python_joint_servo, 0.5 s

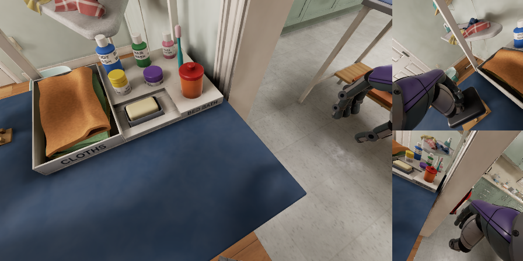R joints 113 87 -61 144 80 -71 39, 405 -228 122, 0 0 -100, 94 35 0, 34, tips 15 22 124, 21 71 126, 4 71 125, -12 72 122. L joints -7 58 78 124 66 -95 27, 333 525 124, -1 0 -100, -86 -51 0, 9, tips 15 -32 124, 24 -56 125, 7 -57 125, -10 -43 56. Torso joints 267. Base. Head 8 56. Camera 197 10 356, 55 8 -83, 14 -99 0
right.servo_j([1.978, 1.517, -1.058, 2.509, 1.402, -1.235, 0.684])
right.gripper.move(0.034)
right.move_thumb(0.015, 0.022, 0.124)
right.move_index(0.021, 0.071, 0.126)
right.move_middle(0.004, 0.071, 0.125)
right.move_ring(-0.012, 0.072, 0.122)
left.servo_j([-0.121, 1.021, 1.360, 2.169, 1.156, -1.658, 0.472])
left.gripper.move(0.009)
left.move_thumb(0.015, -0.032, 0.124)
left.move_index(0.024, -0.056, 0.125)
left.move_middle(0.007, -0.057, 0.125)
left.move_ring(-0.010, -0.043, 0.056)
torso.move(0.267)
base.move(0.000, 0.000, 0.000)
head.move(0.138, 0.978)

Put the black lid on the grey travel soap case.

right.servo_j([1.978, 1.518, -1.058, 2.509, 1.403, -1.233, 0.684])
right.move_thumb(0.015, 0.022, 0.125)
right.move_middle(0.004, 0.072, 0.126)
right.move_ring(-0.012, 0.071, 0.122)
left.servo_j([-0.096, 1.247, 1.187, 2.327, 1.144, -1.666, 0.884])
left.gripper.move(0.000)
left.move_thumb(0.019, -0.050, 0.118)
left.move_index(0.022, -0.047, 0.122)
left.move_middle(0.006, -0.049, 0.121)
head.move(0.138, 0.975)
